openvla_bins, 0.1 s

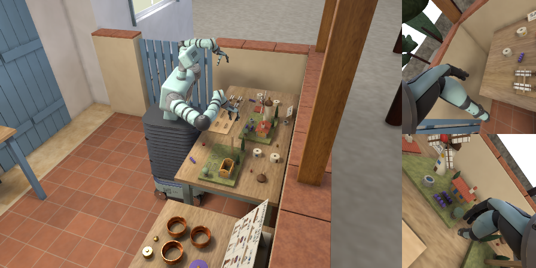R 220 -101 1905, 5 79 61, 97 11 -22, 20, tips 13 23 105, 19 55 106, 5 55 105. L 177 -577 2283, 5 79 61, -86 34 -38, 81, tips 13 10 103, 18 -89 104, 3 -90 105. Base. Camera 1231, -4 -80 -60

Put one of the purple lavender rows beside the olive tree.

128 128 128 128 128 128 64 128 128 128 128 128 128 128 128 128 128 128 128 128 128 128 255 128 128 128 128 128 128 128 128 128 134 149 132
